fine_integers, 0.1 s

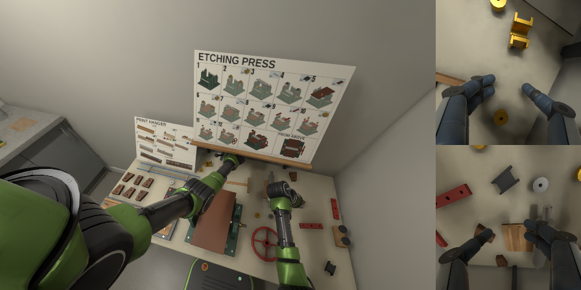R 486 -247 941, 21 -12 -97, 2 99 -12, 52, tips 0 -35 146, 12 34 147, -12 34 146. L 682 146 887, 3 31 -95, 92 36 14, 44, tips 0 31 145, 12 -30 146, -12 -30 146. Base. Camera 109 19 1775, 62 17 -77, 26 -97 0
48637,-24738,94055,171,29244,-1832,5163,0,-3505,14554,1151,3359,14664,-1152,3377,14606,68239,14574,88659,-16476,-24626,-4106,4401,0,3118,14537,1151,-3001,14630,-1152,-2984,14643,0,0,0

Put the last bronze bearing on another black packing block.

48603,-24701,94082,171,29242,-1837,5179,0,-3433,14588,1151,3394,14655,-1152,3406,14611,67514,17257,87538,-16661,-24007,-2457,4403,0,3159,14505,1152,-3047,14659,-1151,-2957,14650,1,7,0
